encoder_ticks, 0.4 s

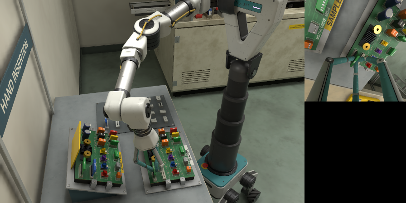R joints 80 5 -103 41 -77 77 67, 612 62 65, -15 10 -98, -83 52 18, 1, tips 0 -7 198, 3 6 194, -5 5 195. Torso joints 486. Base. Camera 1062 548 892, -53 -58 -61, -74 68 -1
2953,2100,882,2518,1173,2922,2808,1,0,-7,198,3,6,194,-5,5,195,486,0,0,2048

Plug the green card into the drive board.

2944,2094,879,2503,1171,2919,2801,19,0,13,190,-13,-12,184,12,-11,185,486,0,0,2048
